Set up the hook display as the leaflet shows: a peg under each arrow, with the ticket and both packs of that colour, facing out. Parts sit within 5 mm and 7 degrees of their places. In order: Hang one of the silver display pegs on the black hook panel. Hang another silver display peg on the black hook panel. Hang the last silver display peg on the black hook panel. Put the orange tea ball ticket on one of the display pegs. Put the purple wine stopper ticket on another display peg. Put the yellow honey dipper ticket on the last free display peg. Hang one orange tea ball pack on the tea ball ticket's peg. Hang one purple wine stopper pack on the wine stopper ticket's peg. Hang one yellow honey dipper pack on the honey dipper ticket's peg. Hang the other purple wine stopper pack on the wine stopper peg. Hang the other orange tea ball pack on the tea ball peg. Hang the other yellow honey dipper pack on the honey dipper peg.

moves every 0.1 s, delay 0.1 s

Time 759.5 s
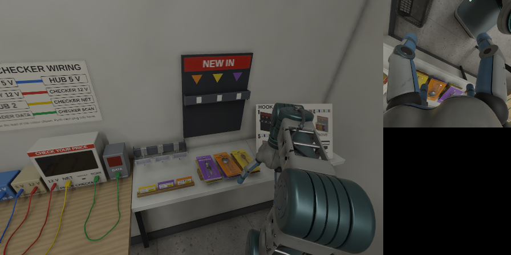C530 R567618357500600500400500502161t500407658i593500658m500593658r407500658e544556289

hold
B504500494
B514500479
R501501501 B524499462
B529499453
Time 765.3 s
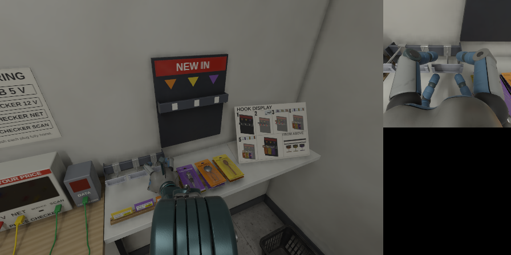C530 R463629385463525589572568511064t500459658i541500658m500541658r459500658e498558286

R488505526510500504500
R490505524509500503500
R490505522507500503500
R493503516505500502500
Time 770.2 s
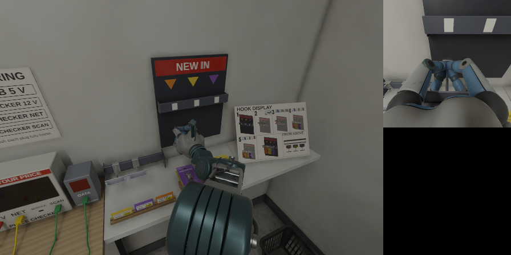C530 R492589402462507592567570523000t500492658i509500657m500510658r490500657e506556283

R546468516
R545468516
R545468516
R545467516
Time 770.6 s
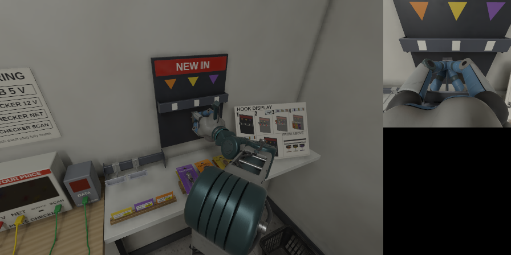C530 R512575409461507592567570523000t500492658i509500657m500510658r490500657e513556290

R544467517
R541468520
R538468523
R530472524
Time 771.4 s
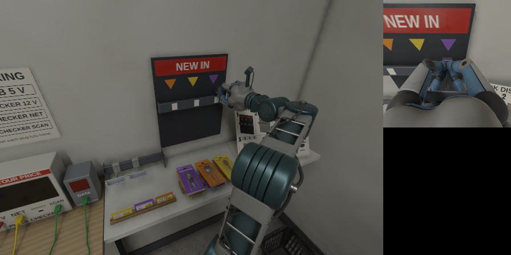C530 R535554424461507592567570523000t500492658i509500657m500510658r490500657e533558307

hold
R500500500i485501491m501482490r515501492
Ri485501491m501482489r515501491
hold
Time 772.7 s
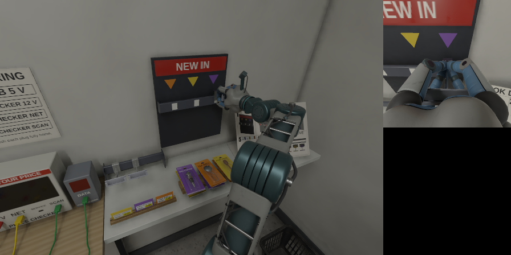C530 R533562430461508592568570523000t500491658i509500657m500510658r490500658e533560311

R500511500i488501493m501485491r511501494
R499508500i489501494m501486492r510501495
Ri489501494m501486492r510501495
R500502501i488501493m501486492r510501494
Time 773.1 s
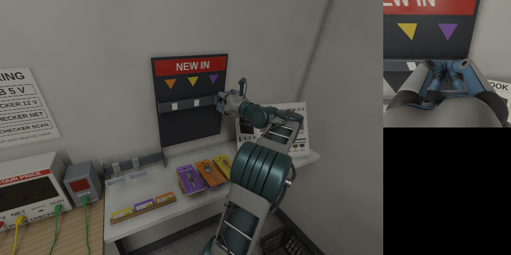C530 R533566430461508592568570523000t500491658i509500657m500510657r490500658e533560311

Rt500510495i486501492m501484491r512501493
Rt501511494i485502491m502483490r514502492
Rt500509495i488501493m501486492r511501494
R500501501t500503499i496500498m500495498r504500498
R500500501t500499500i501500500m500501500r499500500
Rt500497500i503500500m500503500r496500500
Rt500495500i505500500m500505500r495500500
Rt500482499i517500499m500517499r483500499
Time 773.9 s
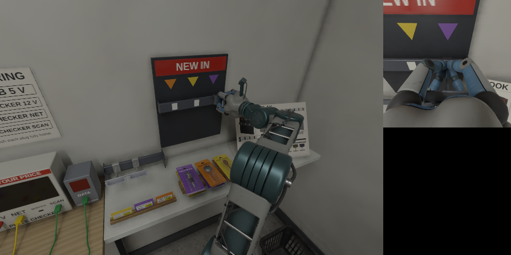C530 R533566430461508592568570523005t500489658i512500658m500512658r488500658e533560311

Rt500475499i527500500m500527500r474500500
Rt500474499i525500500m500525500r475500500
R502499496t500484500
R505499489t500493500
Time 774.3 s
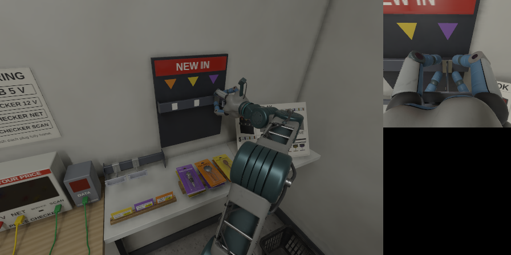C530 R533566430461508592568570523056t500462657i537500658m500537658r463500658e533560311

R507498483
R508497480
R511497475498500499500
R515496467496500499500
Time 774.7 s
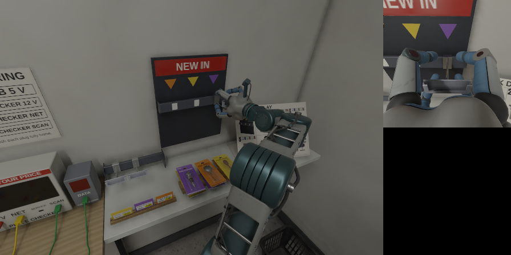C530 R536565423461508592568570522064t500458657i541500658m500541658r459500658e532558306

R516497459493500498500
R515499454490500496500
R500506458490500496500
R477517469492499497500
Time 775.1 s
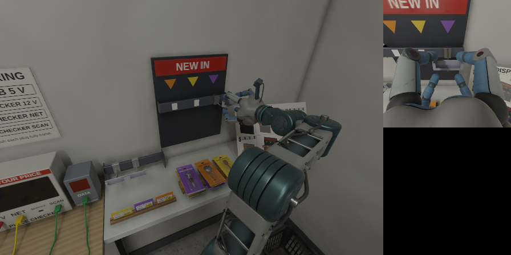C530 R542565405463519591571569514064t500458657i541500658m500542658r459500658e527556298

R459525478494499498500
R454528482496500498500
R453527483496500498500
R453527483
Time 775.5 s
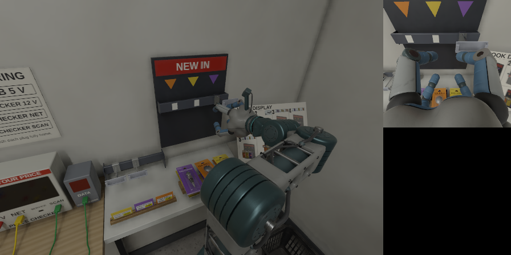C530 R526575396463526589572568510064t500458657i541500658m500542658r459500658e511556288

R454527483496500499500
R454527483496500499500
R454527483496500498500
R454527482496500498500
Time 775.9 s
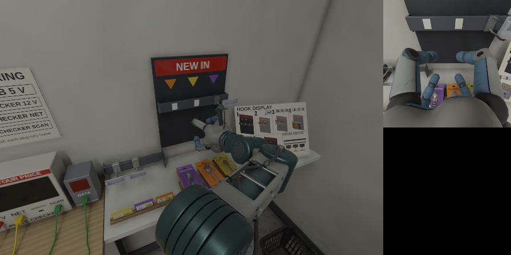C530 R506587389463531588573568507064t500458657i541500658m500542658r459500658e499557274

R454527482497500498500e488500464
R454527483497500499500
R454527483496500499500
R455527483496500498500
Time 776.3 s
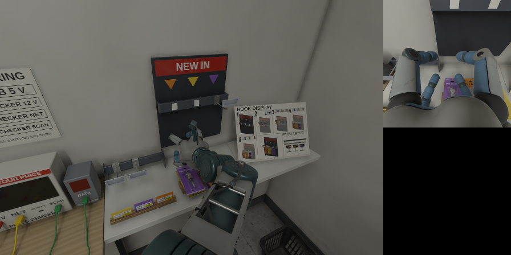C530 R486599382463535586575567505064t500458657i541500658m500542658r459500658e496557260

R454526483497500498500
R454526482497501499500
R454527483497501499500
R454526483497500499500
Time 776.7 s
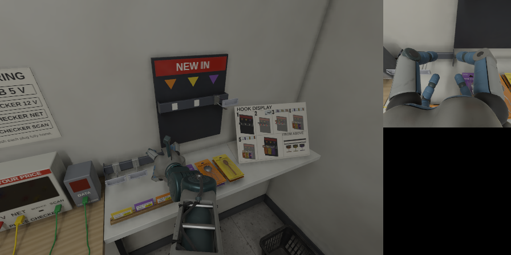C530 R467611374464540584576565501064t500458657i541500658m500542658r459500658e500556254

R458524485497500499500
R465520488498501499500
R475515491499500499500
R484508494
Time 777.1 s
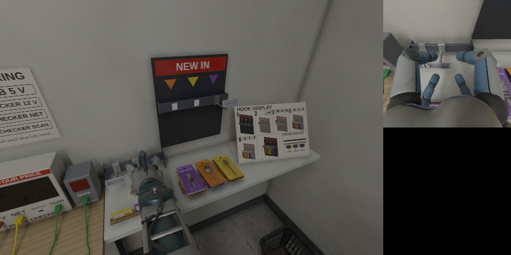C530 R450620369465543583577564499064t500458657i541500658m500542658r459500658e498556258

R493504497499500500500
hold
hold
R500500501
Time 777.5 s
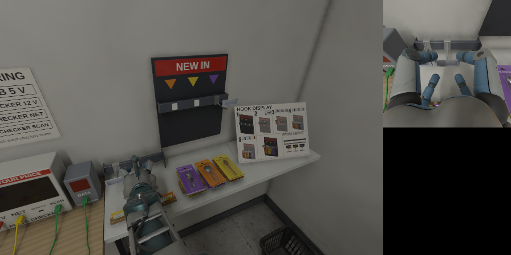C530 R447622367465544583577564499064t500458657i541500658m500542658r459500658e497556258

hold
R499503503502500501500
R498508506505500502500
R496513511508500503500
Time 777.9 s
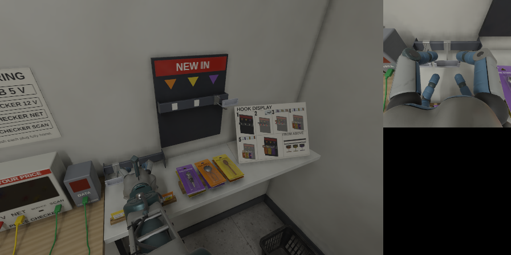C530 R447623368465542583576564500064t500458657i541500658m500542658r459500658e497556259

R494516515511500504500
R491515519512500505500
R489512524512500505500
R488508528511500505500
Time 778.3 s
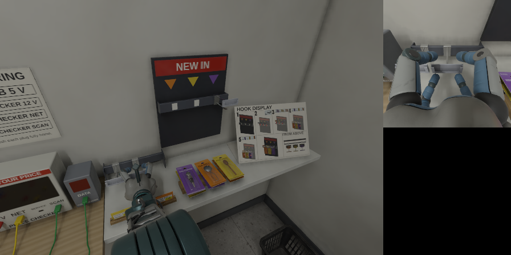C530 R443629377463525589572568511065t500458657i541500658m500542658r459500658e488559276

R488506528510500504500
R489505526509500504500
R490505523507500503500
R492504519506500502500
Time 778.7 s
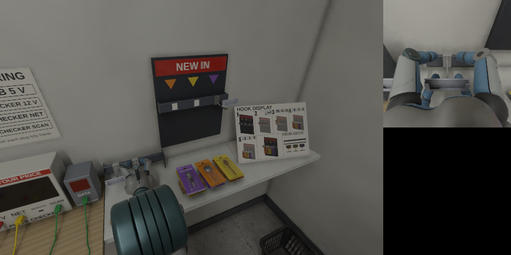C530 R438631389462511592568570520065t500458657i541500658m500542658r459500658e481566290

R495502512504500502500
R498501506
R500500503
hold
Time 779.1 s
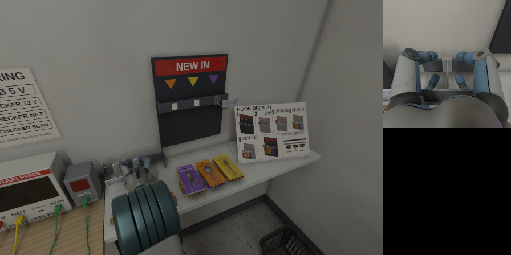C530 R437631392462507592567571523065t500458657i541500658m500542658r459500658e479569293

R500500500
hold
Rt500505500i495500500m500494500r505500500
hold
Ri495500500m500494500r505500500
Rt500505500i495500500m500494500r505500500
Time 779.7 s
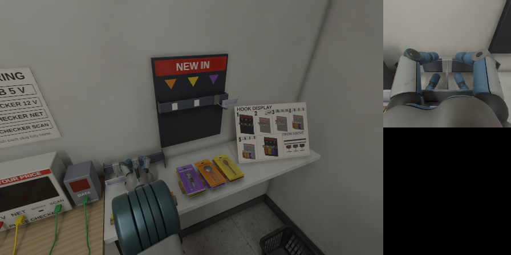C530 R437631392462507592567571523056t500463657i537500658m500537658r463500658e479569293

Ri495500500m500494500r505500500
Rt500505500i495500500m500494500r505500500
Rt500505500i495500500m500494500r505500500
Rt500505500i495500500m500494500r505500500
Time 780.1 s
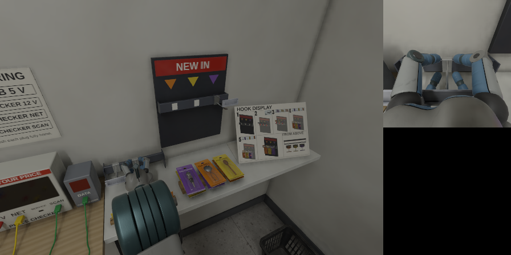C530 R437631392462507592567571523044t500468657i532500657m500530658r468500658e479569293

Rt500505500i495500500m500494500r505500500
Rt500505500i495500500m500494500r505500500
Rt500505500i495500500m500494500r505500500
Rt500505500i495500500m500494500r505500500
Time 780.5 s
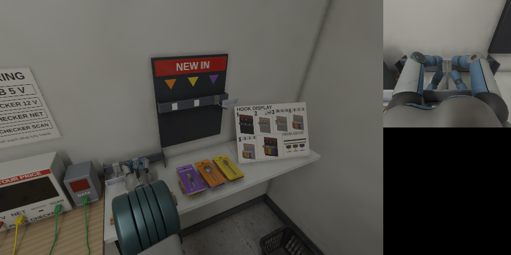C530 R437631392462507592567571523030t500474657i526500657m500523658r474500658e479569293

Rt500505500i495500500m500494500r505500500
Rt500505500i495500500m500494500r505500500
Rt500505500i495500500m500494500r505500500
Rt500505500i495500500m500494500r505500500
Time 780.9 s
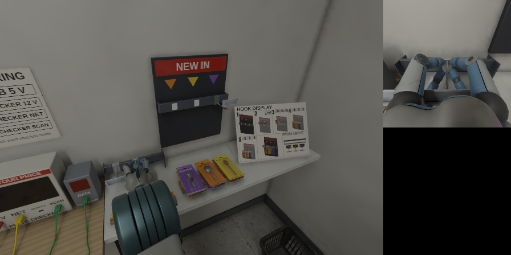C530 R437631392462507592567571523017t500480657i520500658m500517658r480500658e479569293

Rt500505500i495500500m500494500r505500500
Rt500505500i495500500m500494500r505500500
Rt500505500i495500500m500494499r505500500
Rt500505500i495500500m500495499r505500500
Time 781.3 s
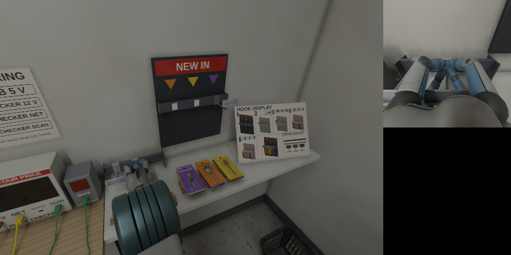C530 R437631392462507592567571523006t500486657i515500658m500511658r484500658e479569293

Rt500505500i494500500m500499499r506500500
Rt500500499i493500499r507500499
Rt500499499i492500499r508500499
Rt500506497i493500496m500490496r508500495
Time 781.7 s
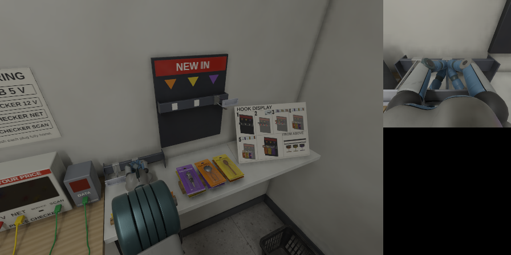C530 R437631392462507592567571523004t500488658i511500659m500511659r488500659e479569293

Rt500510496i489500493m500486493r512500493
Rt500510496i487500492m500485493r512500492
R500496500m500486492
R500489500
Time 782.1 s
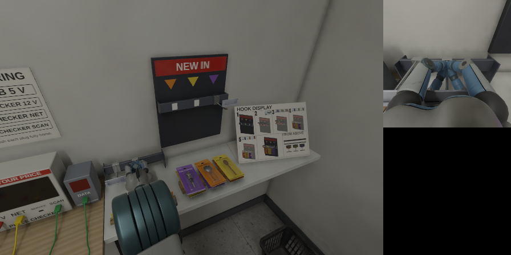C530 R437631392462507592567571523000t500490657i510500658m500509658r490500658e479568293

R500481499i487500492m500485491r512500492
R500477499t500509495
R500479500t500510495m500484491r514500492
R500485500t500511494i485500491m500482489r515500491
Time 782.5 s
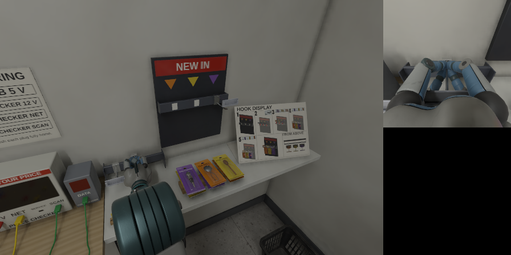C530 R437622392462507592567571523000t500490657i509500657m500509658r490500657e482564288

R500491500t500512494m500481489r516500491
R500496500501500500500i484500491
hold
Rt500512493m500481488
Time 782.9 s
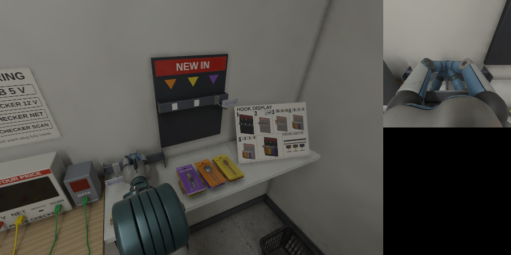C530 R437620392462507592567570523000t500490657i509500657m500509658r490500657e483564287

hold
R503495497
R508488491
R516478486
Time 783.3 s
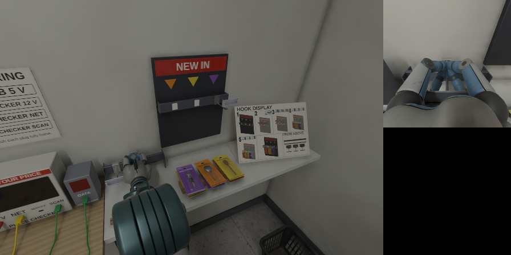C530 R438619391462507592567570523000t500490657i509500657m500509658r490500657e483563287

R524470485
R531465492
R537465503
R541466512
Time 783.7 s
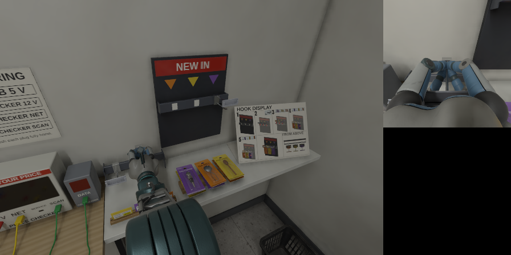C530 R448606387462506592567570523000t500490657i509500657m500509658r490500657e492557276

R543467516
R542467516i485501491m500480487r515501491e511499494
R542467517
R542467516
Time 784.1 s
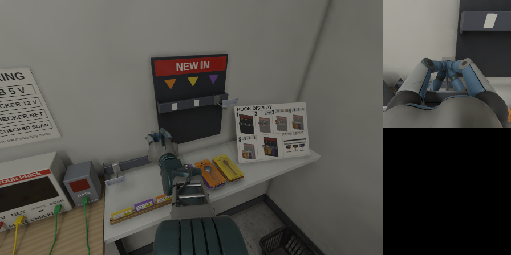C530 R468591394462507592567570523000t500490657i509500657m500508658r490500657e501556270

R543467517
R542467517500499501500
R541467517t500513493i486501492r514501492
R542468517
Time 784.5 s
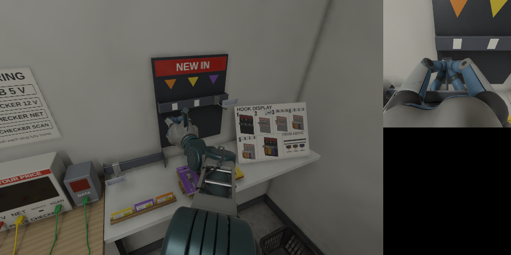C530 R484579399461507592567571523000t500490657i509500657m500508658r490500657e503556272

R542468516
R541467518
R539467521
R533470521
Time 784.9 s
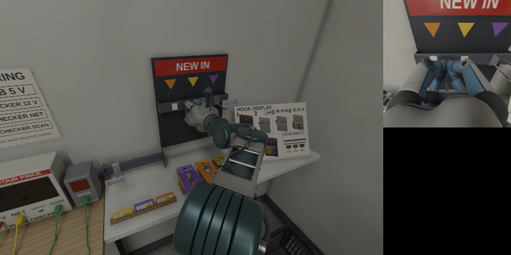C530 R503563408461507592567571523000t500491657i509500657m500509658r490500657e510556284

R525475519
R516482514
R509489509
R504495504i486501492m500479487r514501493
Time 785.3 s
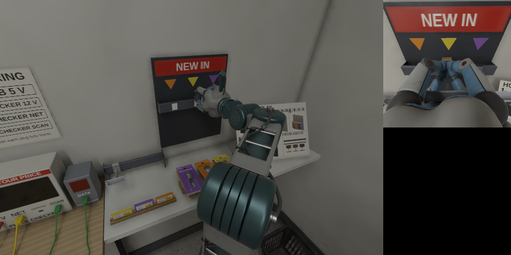C530 R511555414461507592567571523000t500491657i509500657m500509658r490500657e515556291

R501498501i486501492r514501493
Rt500513492i486501492r514501492
Ri487501492r514501492
Ri487501492r514501492
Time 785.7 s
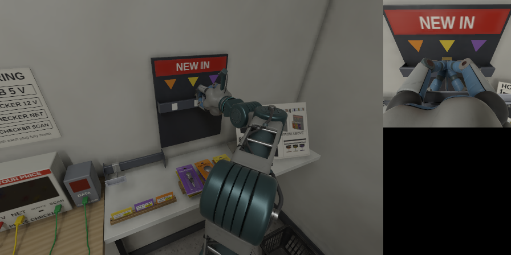C530 R512555415461507592567571523000t500491657i509500657m500509658r490500658e516556292

R498501504i487501492r513501492
R495502511499500499500i487501492r513501492
R494506514499501499500i487501493r513501493
R495510512499501499500i487502493r513502493
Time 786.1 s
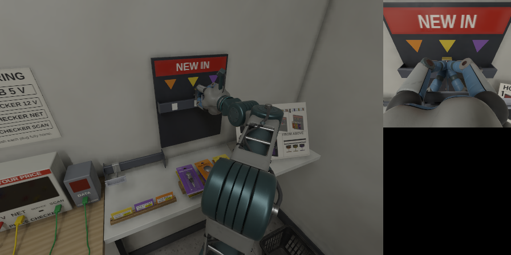C530 R510556418461508592567570522000t500491657i509500657m500509658r491500657e517556294

R497514507i487502493r513502493
R499517503i487502493r513502493
R500517501i487502493r513502493
R500515500i487502493m499478486r513502493
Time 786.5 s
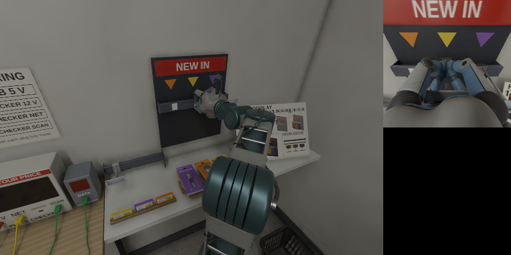C530 R509562420462508592568570522000t500491657i509500657m500508658r490500658e517556295

R500512500i487502493r513502493
R500508500i487502493r513502493
R500505500i487502493r513502493
Rt500514492i487502493r513502493
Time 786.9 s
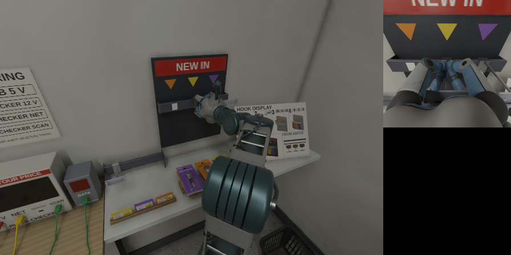C530 R509566420462508592568570522000t500490657i510500657m500508658r491500658e517556296

Ri487502493r512502493
Ri487502493r512502493
Ri487502493r512502493
R500500500t500507497i493501497m500488494r506501497
Rt500500499i499500500m500501500r500500501
R500499500t500498500i502500500m500502500r498500500
Rt500496499i504500499m500504499r496500499
Rt500490500i511500499m500512499r489500499
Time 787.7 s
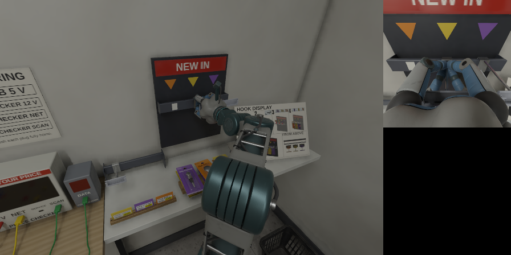C530 R509566420462508592568570522004t500488657i511500658m500511658r489500658e517556295

Rt500477500i522500499m500525498r477500499
Rt500475501i527500500m500529500r472500500
Rt500481500m500521500r479500500
hold
